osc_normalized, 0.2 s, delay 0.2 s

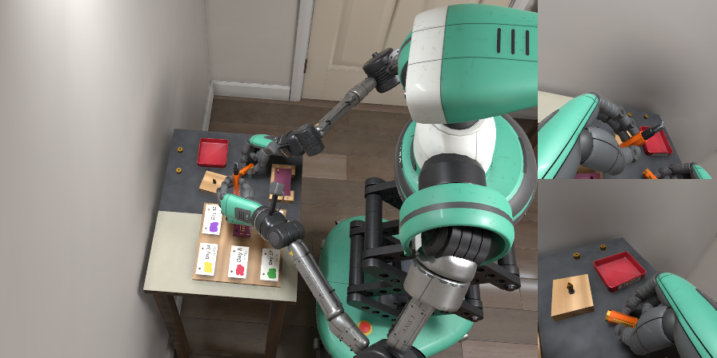R 481 -109 718, 35 34 -87, 68 -73 -1, 4, tips 15 34 124, 16 60 125, 7 45 63, -10 43 56, -22 42 51. L 497 1 821, 15 -87 -46, -98 -17 1, 9, tips 16 -33 125, 25 -57 126, 7 -57 126, -10 -42 57, -20 -38 54. Base. Camera 381 687 1988, 3 -52 -85, -99 -11 4

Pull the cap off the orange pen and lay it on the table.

[0.000, 0.000, 0.000, 0.000, 0.000, 0.000, 1.00, 0.004, -0.006, -0.002, -0.008, 0.002, 0.001, 0.000, 0.000, 0.000, 0.000, 0.000, 0.000, 0.000, 0.000, 0.000, 0.000, 0.000, 0.000, 0.000, 0.000, 0.000, 1.00, 0.000, 0.000, 0.000, 0.000, 0.000, 0.000, 0.000, 0.000, 0.000, 0.000, 0.000, 0.000, 0.000, 0.000, 0.000, 0.000, 0.000, 0.000]
